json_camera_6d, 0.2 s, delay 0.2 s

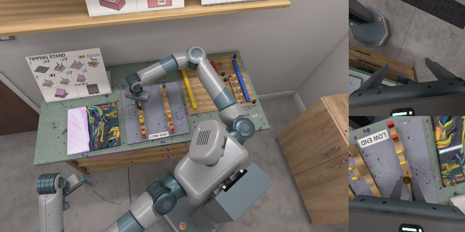R -205 -52 1315, -2 46 89, -97 -22 10, 25. L -447 361 1005, -1 46 89, -77 56 -30, 128. Base. Camera 1228, 1 -46 -89
{"right": {"position": [-0.205, -0.052, 1.315], "rotation": [-0.245, 0.857, -0.454, -0.969, -0.225, 0.098], "gripper": 0.025}, "left": {"position": [-0.447, 0.361, 1.005], "rotation": [0.633, 0.690, -0.351, -0.774, 0.557, -0.302], "gripper": 0.128}, "base": [0.000, 0.000, 0.000]}

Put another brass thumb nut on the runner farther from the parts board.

{"right": {"position": [-0.207, -0.040, 1.317], "rotation": [-0.245, 0.857, -0.454, -0.969, -0.225, 0.098], "gripper": 0.000}, "left": {"position": [-0.447, 0.361, 1.005], "rotation": [0.634, 0.690, -0.351, -0.774, 0.557, -0.303], "gripper": 0.128}, "base": [0.000, 0.000, 0.000]}
